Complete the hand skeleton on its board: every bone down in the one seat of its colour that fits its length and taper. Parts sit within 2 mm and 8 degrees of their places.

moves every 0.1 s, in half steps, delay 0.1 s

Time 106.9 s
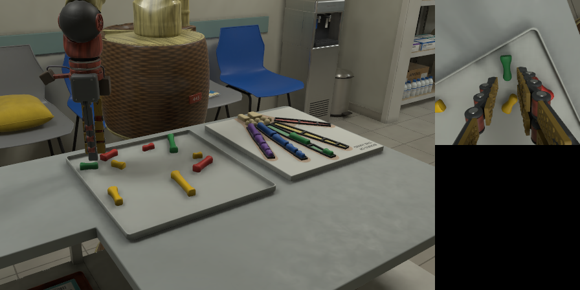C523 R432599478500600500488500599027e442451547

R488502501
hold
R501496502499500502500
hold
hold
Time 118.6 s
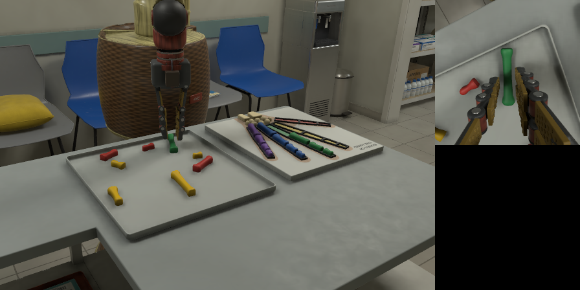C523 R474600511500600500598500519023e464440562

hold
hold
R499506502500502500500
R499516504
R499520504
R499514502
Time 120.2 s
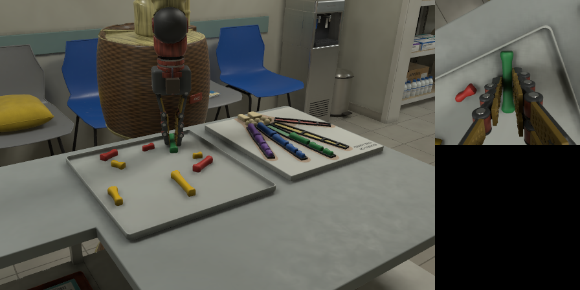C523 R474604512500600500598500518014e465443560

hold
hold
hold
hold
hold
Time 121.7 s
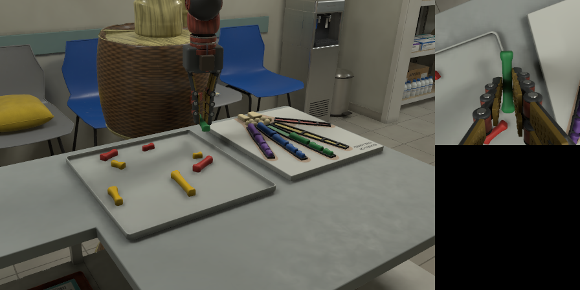C523 R498592519499600500595501532014e476435571

R598496534501482498500
R598496534499482498500
R598500534499482498500
R598504532499482498500
R596508532501484498500
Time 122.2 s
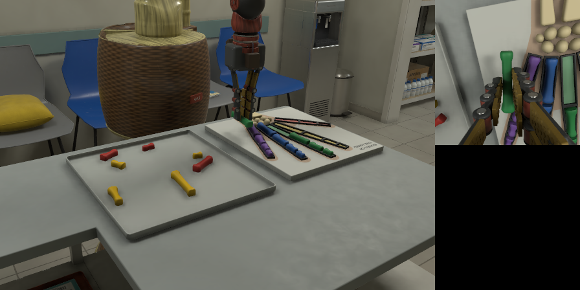C523 R523592527499600499588501547014e490437576

R593512531501484498500
R582512528501486498500
R564512522501488498500
R541510516499492498500
R525506508499494498500
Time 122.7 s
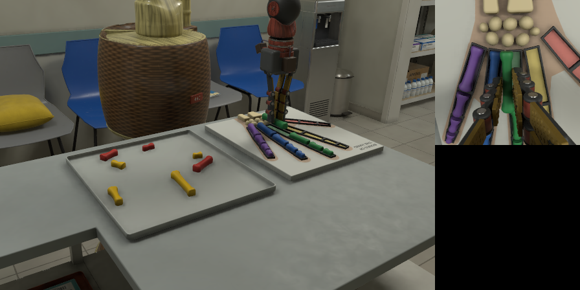C523 R543596533499600500582501557014e502442577

R509502504
R502498501
hold
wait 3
R498498499
R497498497
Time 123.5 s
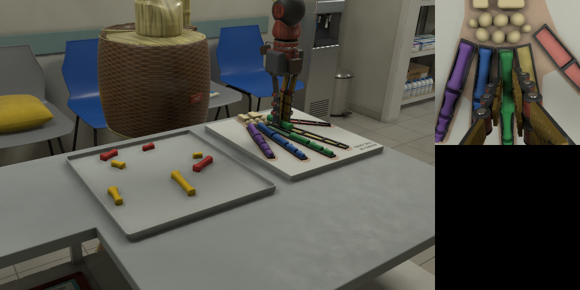C523 R545597533500600500582500558014e503442577

hold
hold
hold
R496504501
R494514502
R494516502
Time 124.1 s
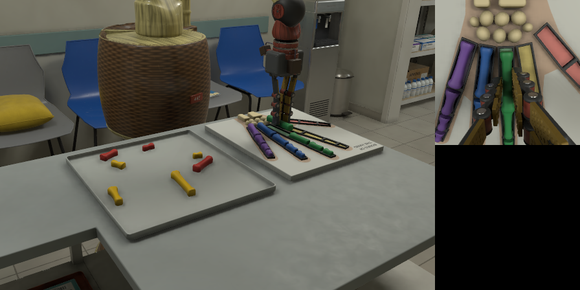C523 R544598533500600500582500558014e503443576

R498512501
R498508501
R497506503499500498510
R497502503499500498508
hold
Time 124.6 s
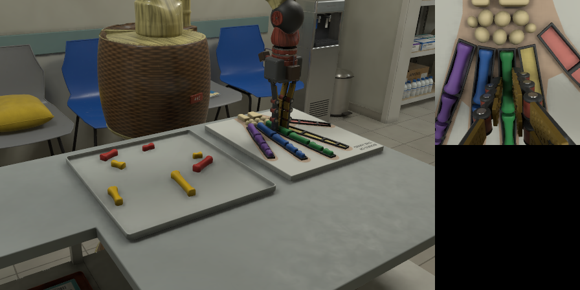C523 R544601533500600500582500558014e504445575

R498498501
hold
hold
hold
hold
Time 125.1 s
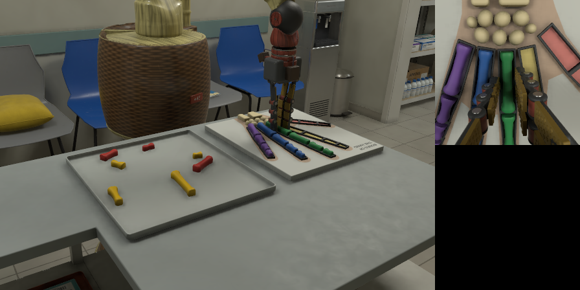C523 R544602533500600500582500558022e504445575

R498484501
R498470501500502500503
R495462495500508500500
R486464487500518500500
R476470473500534500500
R466478459500550500500
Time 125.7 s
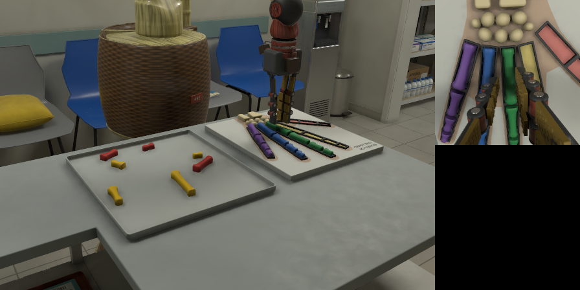C523 R543595532500600500585500552025e501441577

R459486449500562500500
R453492442502570499500
R451496441500574500500
R449496441500576500500
R450496443500576500500
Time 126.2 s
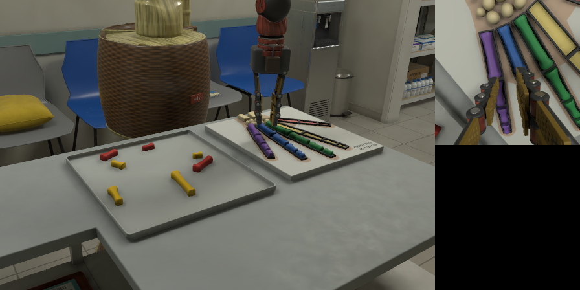C523 R531593517500600500600500491025e493441569

R452496443500576500500
R452498443498574501500
R452498443499574502500
R453496442498576501500
R452496445500576500500
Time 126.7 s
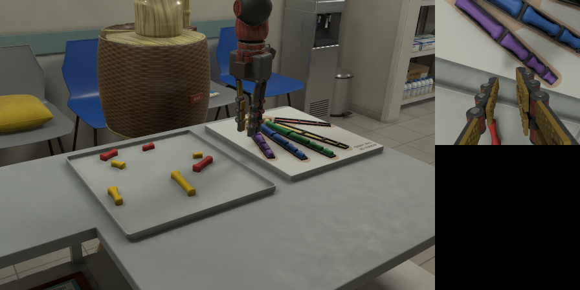C523 R520592503500600500576500435025e487444563

R452496443500574500500
R453496442498574501500
R454498444498576501500
R454496444498576501500
R452496445500574500500
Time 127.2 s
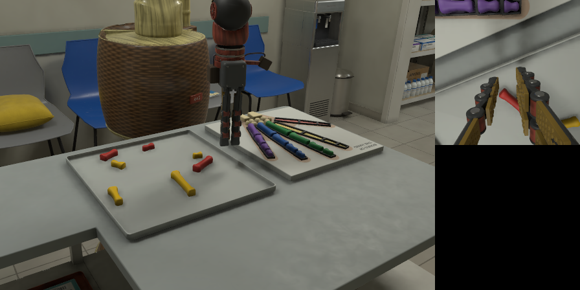C523 R506593486500600501509501400025e479449553

R452496443498574501500
R452502445498576501500
R454506444498576501500
R454512444500574500500
R454518446500570500500
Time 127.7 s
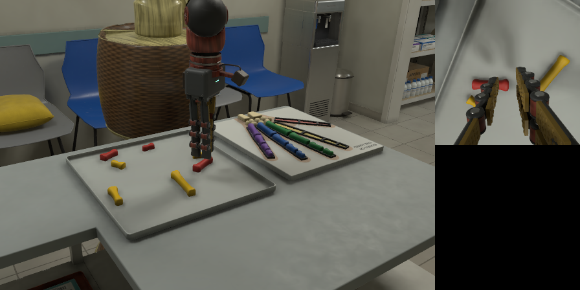C523 R493594470500600500443501418025e473456545

R459522455498562501500
R469518463498550501500
R479512477498536501500
R488508487498522501500
hold
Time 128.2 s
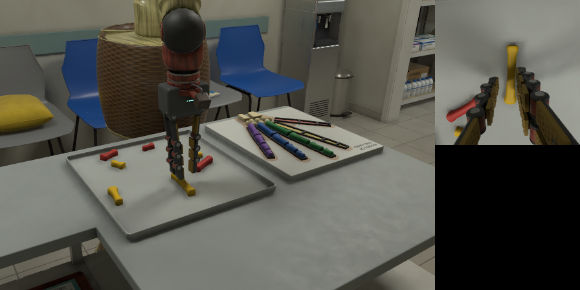C523 R485599459500600501412501452025e469463538

R498498501498502501500
R499496502
hold
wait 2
R501496504
hold
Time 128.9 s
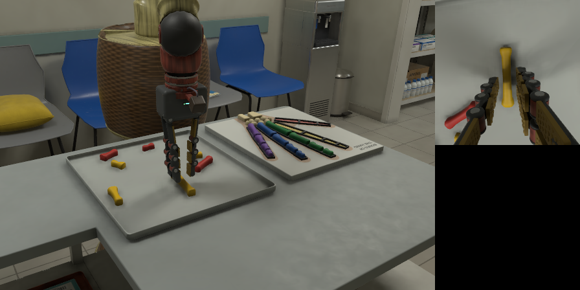C523 R484600459500600500411500454025e469463538

hold
hold
R501506502500502500500
R501516502
R499520502
R499512502
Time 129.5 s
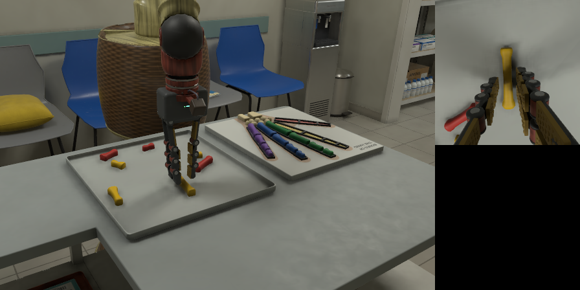C523 R485602459500600500411500455025e469465538

R499504504
hold
hold
R501496502500500500475
hold
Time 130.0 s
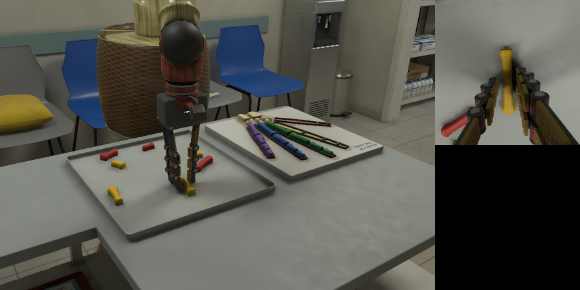C523 R485604459500600500411500455025e470466537

hold
hold
R499496504
hold
hold
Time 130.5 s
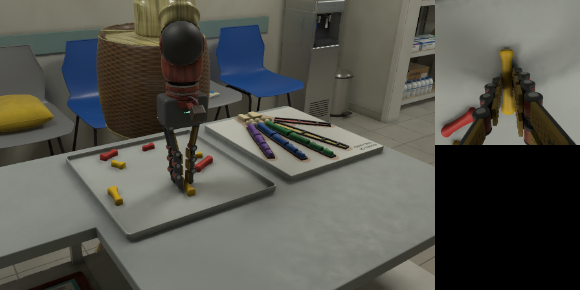C523 R485604459500600500411500455014e470466537

hold
hold
hold
R499478502
R501460504
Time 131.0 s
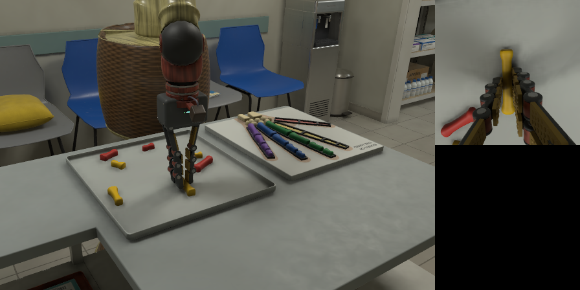C523 R485603459500600500411500455014e469466537

R505446509500492500500
R513450517500482500500
R525458531500464500500
R535472545500446500500
R544482557500432500500
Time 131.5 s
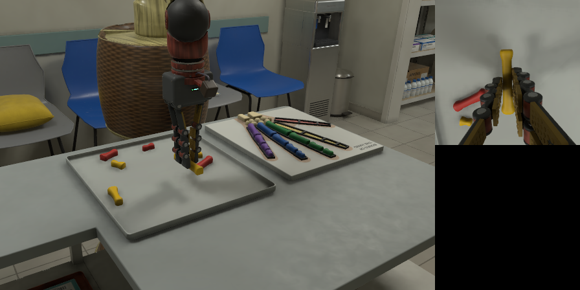C523 R489593465500600500425500434014e471456544

R550488563500424500500
R553492567501422502500
R553496567501422502500
R552496565502420499500
R552494565502420499500
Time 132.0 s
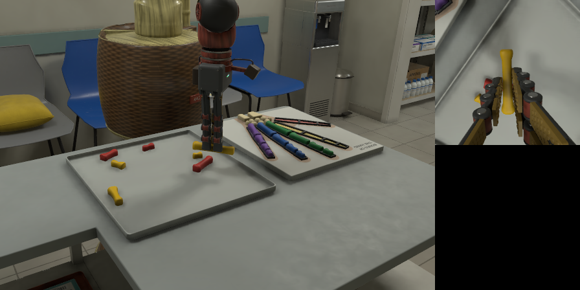C523 R503592481499600499487499401014e479449552

R551496567502420499500
R553496567500420500500
R553496567500420500500
R551498567502420499500
R553496567502420499500
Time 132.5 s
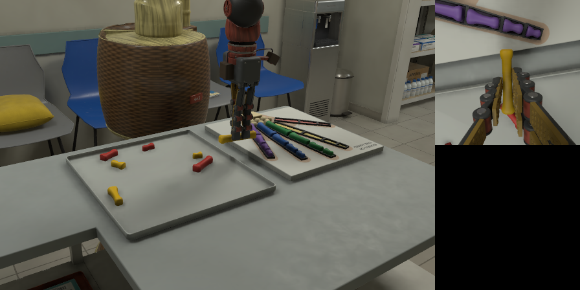C523 R516592496499600499551500414014e485445559

R553496567500420500500
R553496567500420500500
R551496567502420499500
R553496567502420499500
R552496565500420500500
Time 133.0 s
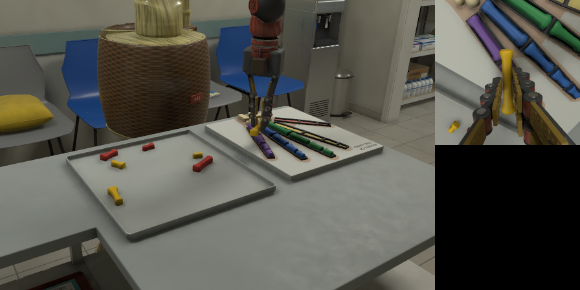C523 R530592513500600500595500470014e492442568

R552500565500422500500
R551502565502422499500
R551508565502422499500
R548512564500424500500
R542514555500434500500
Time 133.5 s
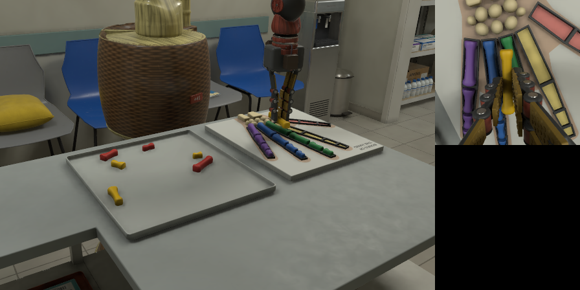C523 R546594531499600500588501547014e502441578

R535512545501446498500
R522510529501462498500
R511506518502478499500
R504500507500490500500
R501496502
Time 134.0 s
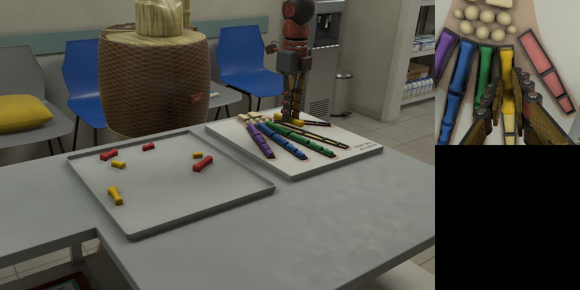C523 R552597538500600500570500572014e506443580

hold
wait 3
R498498499
R496498499
R496498499
hold
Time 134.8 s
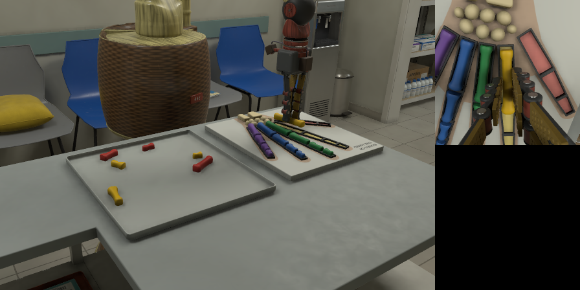C523 R551597538500600500569500572014e506443580

hold
R498506501
R496514501
R496516501
R498512499
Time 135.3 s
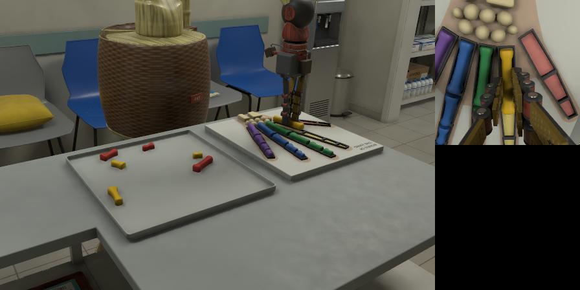C523 R551600538500600500570500572014e507445579

R496510501
R496506501500500500510
R498502501500500500508
hold
R498498501499500498500
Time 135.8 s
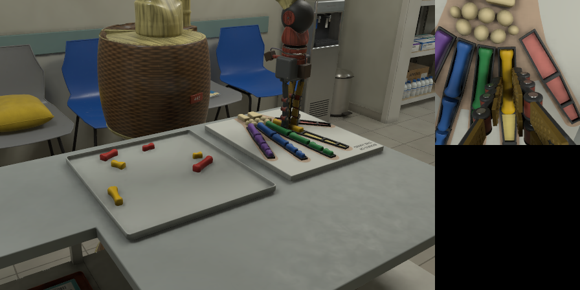C523 R551602538499600500570500572018e508446578

hold
R498498501
hold
hold
R498484501
R496470499500500500503
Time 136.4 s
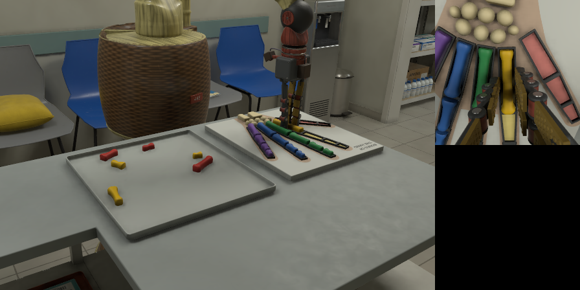C523 R551601538500600500570500572022e507445579

R488462495500506500500
R473464493500512500500
R454470483500522500500
R433478474500532500500
R415488469502542499500
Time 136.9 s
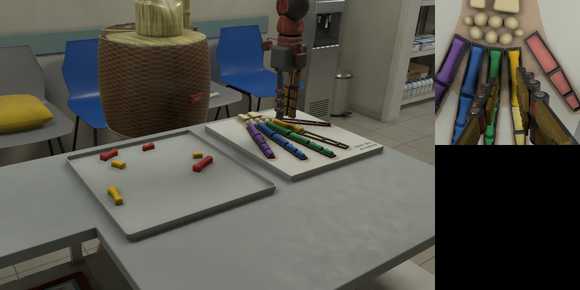C523 R544593536500600500578500563025e500439580

R403492464500548500500
R399496463500550500500
R399496463501550502500
R399496465501550502500
R399498465499550502500
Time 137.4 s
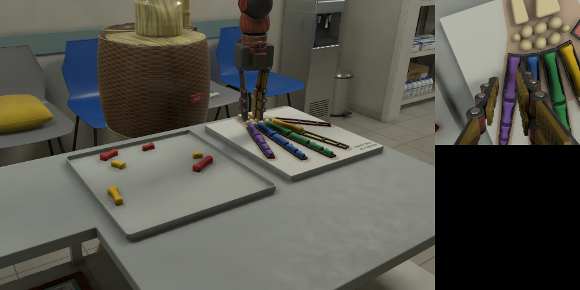C523 R519592526501600501597499524025e486436575

R399498465499550502500
R401496464499550502500
R399496465501550502500
R399498465501550502500
R399504465499550502500
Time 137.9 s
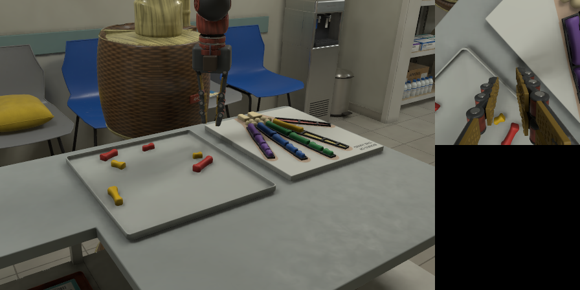C523 R493592517501600501598499478025e472435569

R402508466499550502500
R402514466499548502500
R406518465499546502500
R418522472499542502500
R434522478501534502500
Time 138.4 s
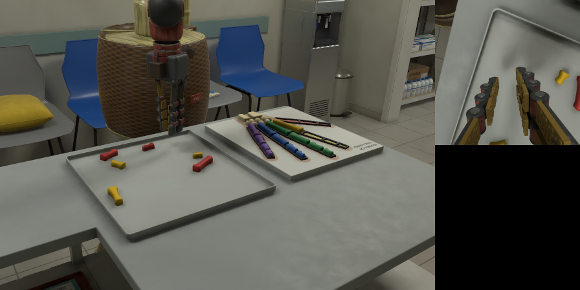C523 R468596508501600500579500439025e459439562

R455514485498522501500
R473508491498514501500
R487502497
hold
hold
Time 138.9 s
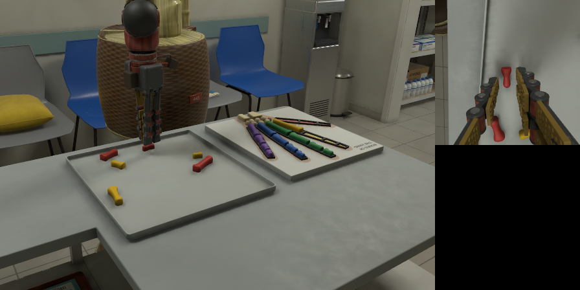C523 R459600505501600500568500427025e456442559

hold
hold
hold
R501496504
hold
R501496504
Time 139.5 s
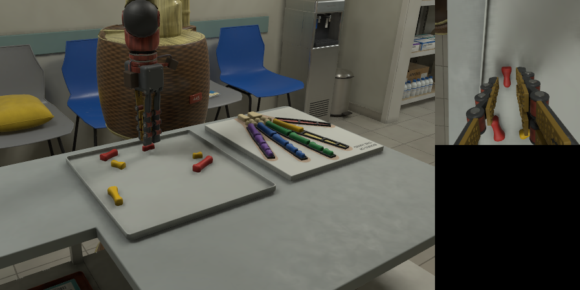C523 R459600505500600500569500427025e456442560

hold
hold
R501508504
R502518506
R502520506
R501512502
